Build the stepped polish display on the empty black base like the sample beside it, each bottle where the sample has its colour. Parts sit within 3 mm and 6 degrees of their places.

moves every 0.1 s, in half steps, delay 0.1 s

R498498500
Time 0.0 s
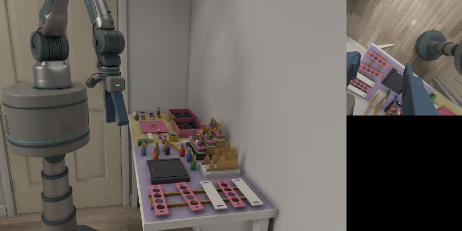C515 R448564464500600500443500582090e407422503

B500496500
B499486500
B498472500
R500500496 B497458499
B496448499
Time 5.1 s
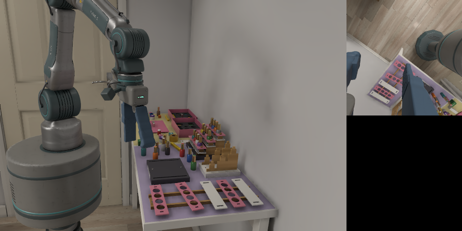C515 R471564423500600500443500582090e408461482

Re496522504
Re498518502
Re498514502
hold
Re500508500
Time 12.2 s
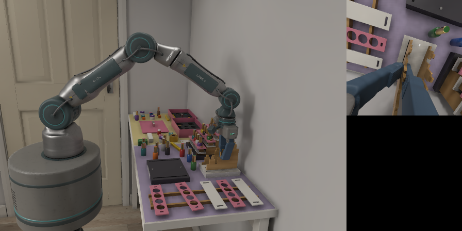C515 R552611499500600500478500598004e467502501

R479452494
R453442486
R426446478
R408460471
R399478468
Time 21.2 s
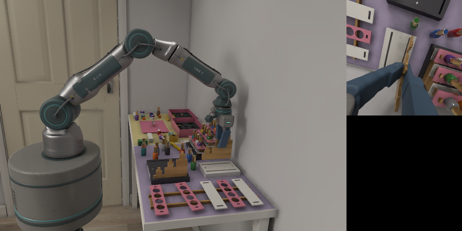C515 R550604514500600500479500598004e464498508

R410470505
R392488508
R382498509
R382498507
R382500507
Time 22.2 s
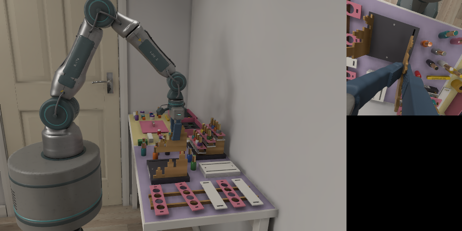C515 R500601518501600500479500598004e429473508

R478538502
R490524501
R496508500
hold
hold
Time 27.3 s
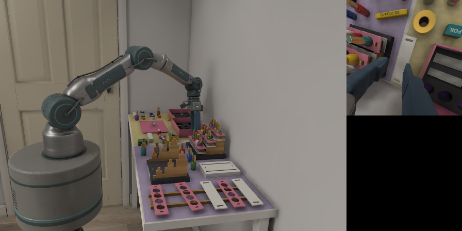C515 R529617593506595471480530593039e457515557

R500526500
hold
R498502498
hold
hold
hold
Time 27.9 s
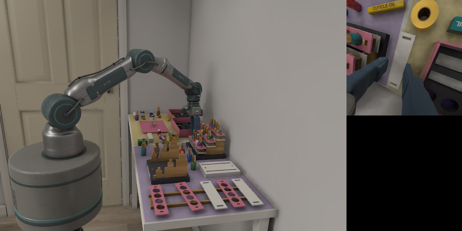C515 R530622593506595470480530593039e458519559

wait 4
R500498496
hold
hold
hold
R500508496
R502520494
R502522494498498500500
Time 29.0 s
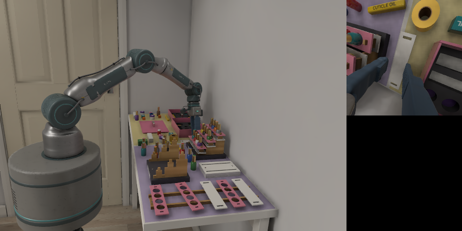C515 R530623593506595471480530593039e458519558

R500514496
R498508498500500498500
R498508498
R498508500
R498510500
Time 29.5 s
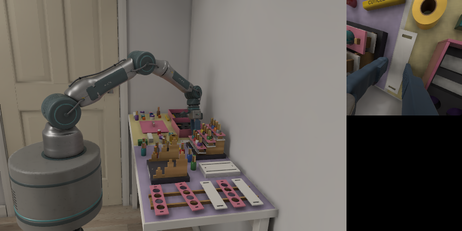C515 R530627592507595470479531593039e459521559

R498510502
R498510502
R496510502504500502500
R496510502506500502500
R496510502512500503500
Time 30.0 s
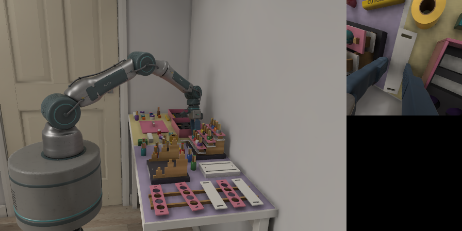C515 R530627593507595470479530593039e459522559

R496510502516500503500
R496510500522500504500
R496510500527500506500
R496510498527500506500
R498508498525500506483
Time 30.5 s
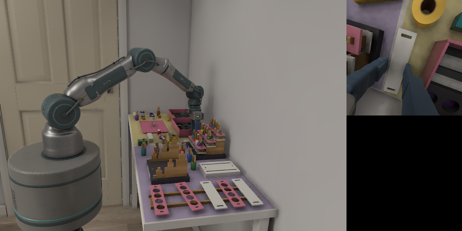C515 R530627593504599485478515596039e460517554

hold
R498508498506502502500
hold
hold
hold
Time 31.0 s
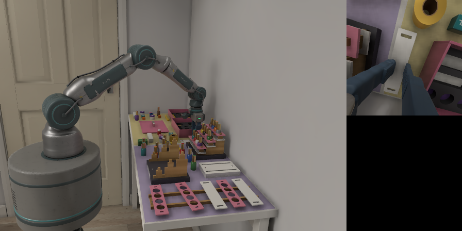C515 R530627593501600497478503598022e461514550

R497508492
R499506486500500500500
R499496484
R499486490
R498480496
R498478498496500498500
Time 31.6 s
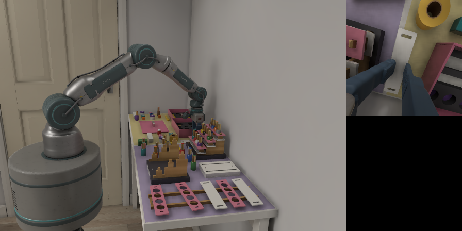C515 R531626591501600497478503598022e461512549

R498484498490500497500
R500486498484500495517
R498490500478500496500
R496492502473500494500
R496498504475500494500
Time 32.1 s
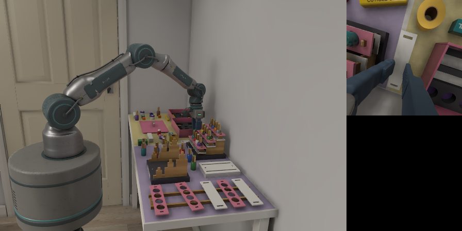C515 R531623591503599487478514597032e459513552

R496500504480498496500
R498502500486500497500
R498502498490500497500
hold
hold
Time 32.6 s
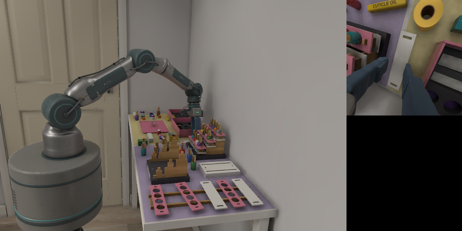C515 R530623592507595471479530593039e459519558

hold
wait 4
R496506500
R496512500502498500500
R496516500
R500512498
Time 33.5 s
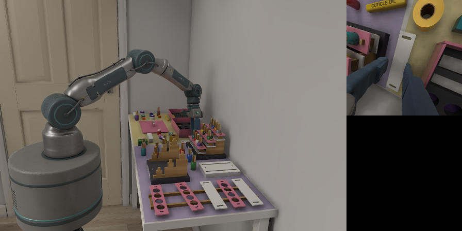C515 R530625592507595470479531593039e459519559

R500510498500500500500
R500506498
R498508500
R498510500
R498512502
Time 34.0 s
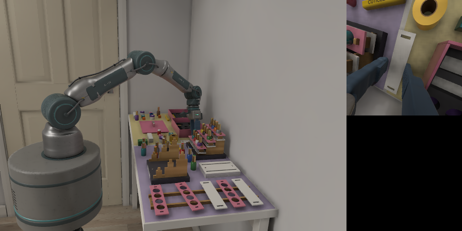C515 R530627592507595470478530593039e459521559

hold
R498512500502500500500
R498510500506500502500
R498510500512500503500
R498510502516500505500
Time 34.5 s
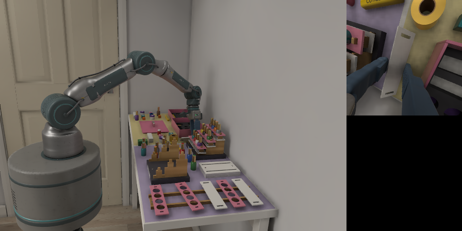C515 R530627593506596473478528593039e459520558

R498510502522500504500
R498508502525500506500
R498508500527500506500
R498506500522500504490
R498504498514502503490
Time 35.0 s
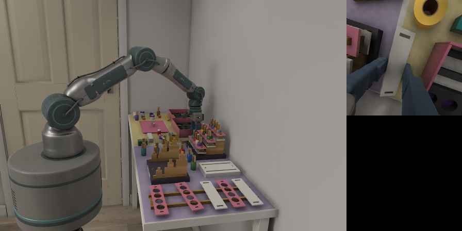C515 R530628593502600491477509597040e461515552

R496504498506502502490
R496504498500500500500
hold
hold
hold
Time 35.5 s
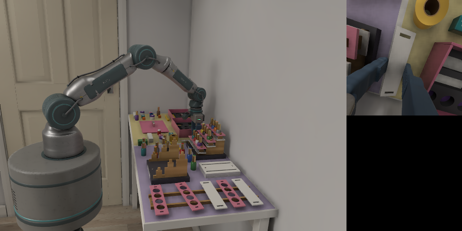C515 R530628593501600497477503597039e461514550

hold
R496480498500496502500
R496452498502490502500
R498416500504480502500
R496396498506472502500
R496386496506466504500
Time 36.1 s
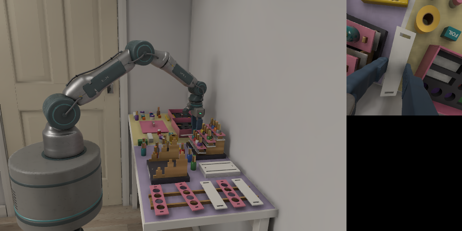C515 R530617593500600499467501595039e459509548

R491390489506464504500
R479408463506464504500
R465430436506466506500
R455456413506466506500
R450478404504464506500
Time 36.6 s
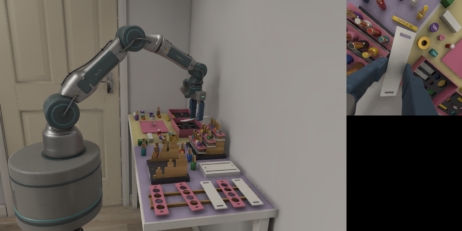C515 R525594584497600505440494580039e451495539

R446494398504464506500
R446498398503464508500
R446498398503464508500
R446498398503464508500
R446498398503464508500
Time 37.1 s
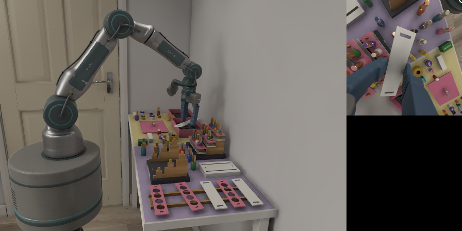C515 R512593559490599508418487556039e442482524

R446500396501462508500
R446500398501462508500
R446498398501464508500
R446498396499464508500
R446498396499464508500
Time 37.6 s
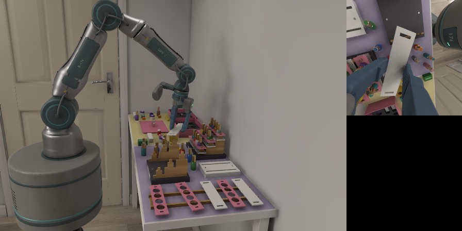C515 R498593533482598507405480526039e434475513

R446498396499464508500
R446498396499464508500
R448504396497462508500
R450514400497464508500
R458538417496470506500
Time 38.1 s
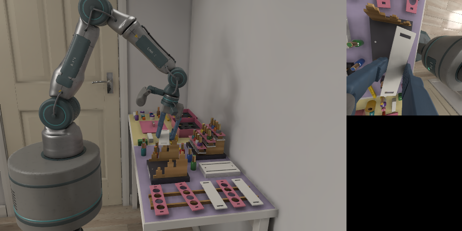C515 R484593506474597500404474494039e427472504

R467558436496478504500
R481566463496486504500
R491558485496490502500
R498542498498494500500
R496524500
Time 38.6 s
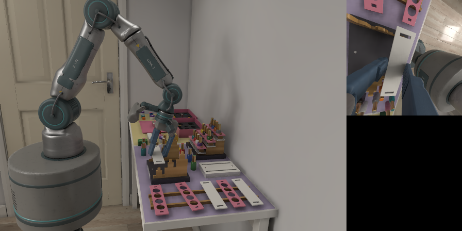C515 R479608495471595494407470480039e433474500

R498510500
R498502500500500500500
hold
hold
hold
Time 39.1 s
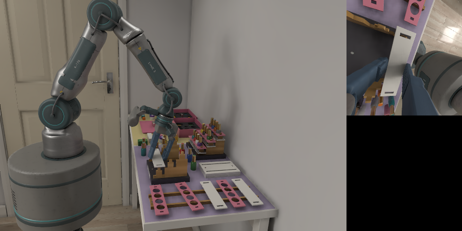C515 R479610495471595494407470479039e436476501

hold
hold
R496498502
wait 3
R498498500
R496502500
R496508500
R498514500
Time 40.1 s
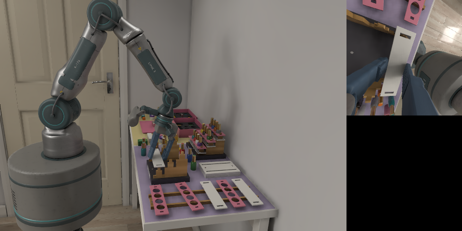C515 R479610495471595494407470479039e436476501

R498522500
R498528502
R498534502
R498532500
R498520500
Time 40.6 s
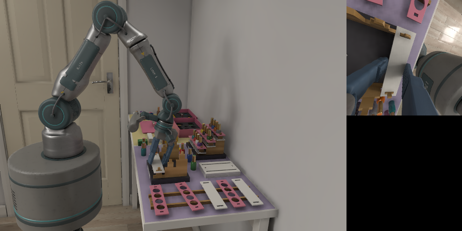C515 R479617495471595494407470479039e441479501

hold
hold
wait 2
R498500500500500500510
R498500500500500500508
hold
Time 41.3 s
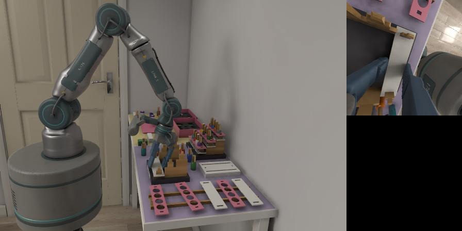C515 R479620495471595494407470479039e443480501

hold
hold
hold
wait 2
R498486500
R496474500
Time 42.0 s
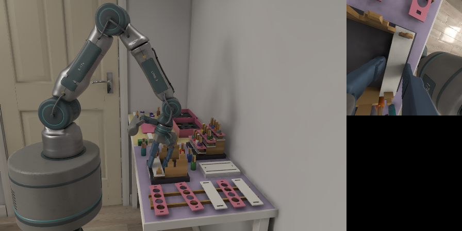C515 R478620495471595494407470479046e442480501

R494468500
R494468498
R500454494500500496500
R501436486502500494500
R502426468501500492503
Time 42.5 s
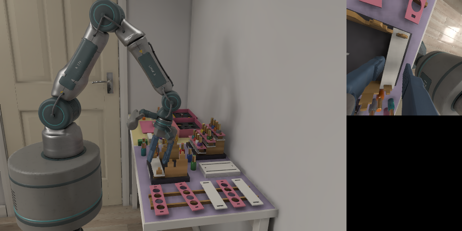C515 R478610494472596494406472479047e433474500

R502432450502500494500
R504452444502500494500
R504474448
R501490460500500496500
R502496470
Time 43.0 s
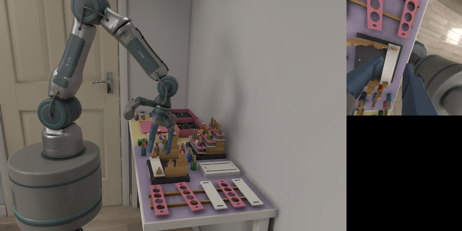C515 R479599483477597496405477479050e425471496

R502498468
R504500452500500496500
R506504427499500492500
R507508407501500490500
R508520397501500492500
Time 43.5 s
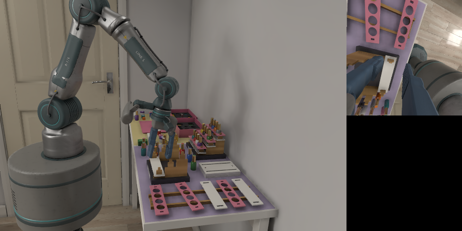C515 R481599472481598496404480479050e425471492

R508534399501500492500
R509550413499500492500
R505560431
R503562458498500496500
R500556478
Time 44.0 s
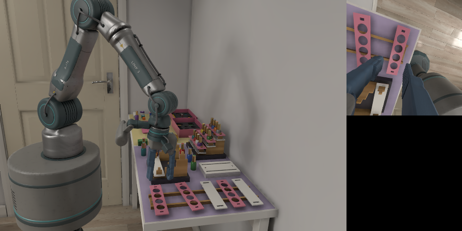C515 R483609448487599498403487479050e432477479

R499538492
R498522498
R498508500
hold
R498498500
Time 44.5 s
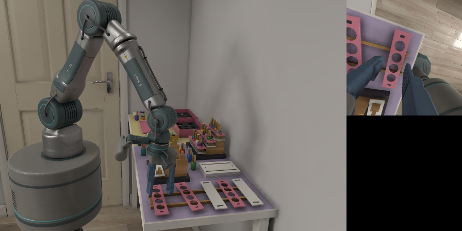C515 R484619445488599498403488479050e438481475

hold
hold
R498514500500500498500
R498528502
R498530502
R500520502
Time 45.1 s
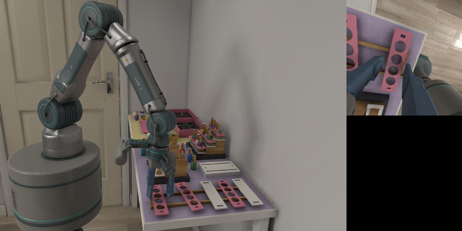C515 R484623445489599498403488479050e440482474

R500516502
R502512500
R502508500
hold
hold
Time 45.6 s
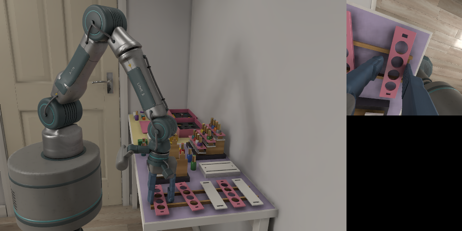C515 R484627445489599498403488479050e443485473

R496496500500500500460
R496496500500500500460
R498496500500500500460
hold
R498498500500500500490
R498498500500500500490
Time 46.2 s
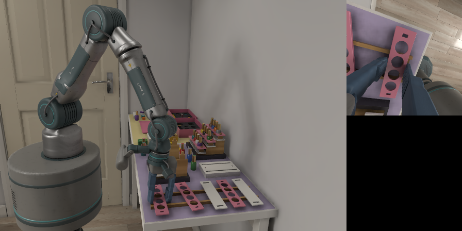C515 R484626445488599498403488479040e443485473

R498498500500500500490
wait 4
R496474502
R496446506
R496418522
R493410541
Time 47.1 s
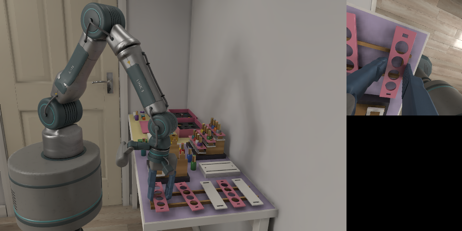C515 R484622446488599497403488479040e440482475

R489416567
R486434585
R487454597
R487470597
R487482587
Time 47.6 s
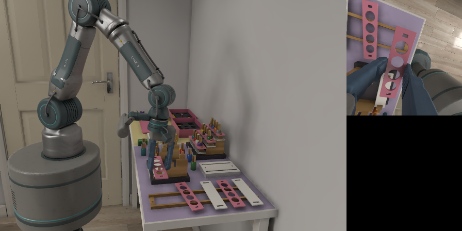C515 R482603465488599497403488479040e425471490

R490492573
R492496553
R495498537
R494498531
R493502537
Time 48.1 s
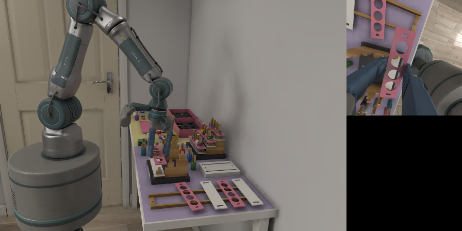C515 R481601480488599497403488479040e422470495

R492510555
R489520569
R491532561
R493540539502500498500
R497534518
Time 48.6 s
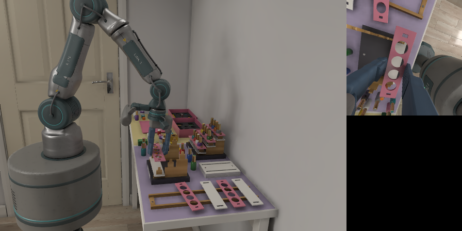C515 R479607494488599497403488479040e425471500

R496522506
R496508502
hold
R498498500
hold
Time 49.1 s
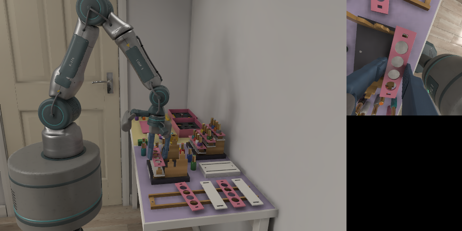C515 R479611495489599498403489479040e428472500

hold
R496502500
R496506498
R496508498
R498506500500498500500
R498506500
R498508500
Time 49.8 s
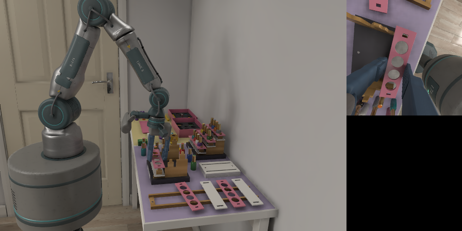C515 R479613495489599498403488478040e429472500

R496512500
R496514500
R496510500
R498502500
hold
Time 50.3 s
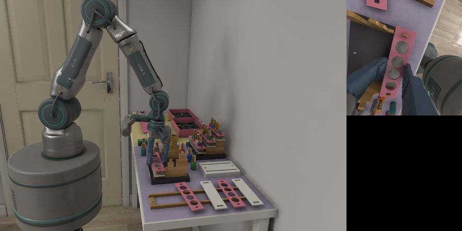C515 R479616495489599497403488478040e432474500

hold
R498498502500500500510
R498498502500500500507
hold
hold
hold
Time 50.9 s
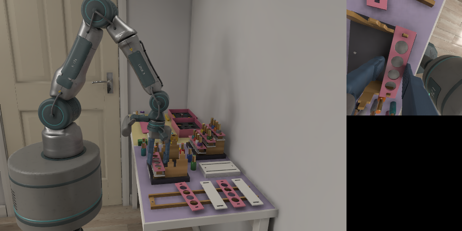C515 R479616495489599497403488478047e432474500

R498498500
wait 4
R496484498
R494472498
R494466500
R498466500
R510446495
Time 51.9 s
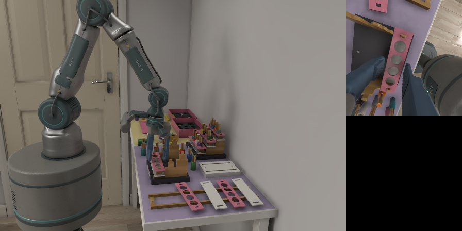C515 R478611495489599498403488478047e427471500

R521426490500500500503
R547420480500500500503
R570430473498500500503
R592450465
R601468460
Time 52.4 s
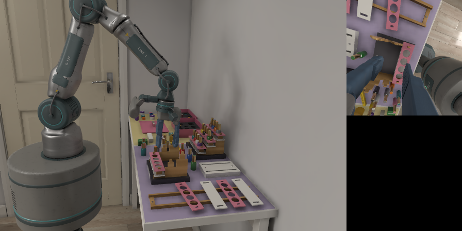C515 R490595491489599497403488478050e423470499

R607486458
R607494458500502500500
R607498458
R607498458
R607502460
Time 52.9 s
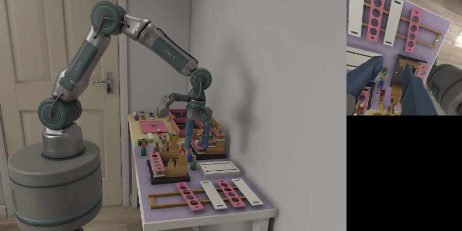C515 R520592479487599498403487479050e446482493

R607506460
R605512460
R603520460
R599534460
R593550463
